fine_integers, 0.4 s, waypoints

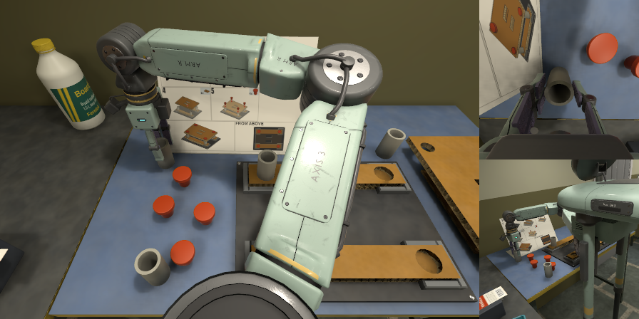R 654 201 67, 0 0 -100, -100 -1 0, 46. Base. Head 0 49. Camera 234 0 495, 66 0 -75, 0 -100 0
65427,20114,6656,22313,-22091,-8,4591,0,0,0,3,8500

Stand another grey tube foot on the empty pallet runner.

65430,20105,6683,22319,-22092,-6,3842,-6,-4,0,19,8494
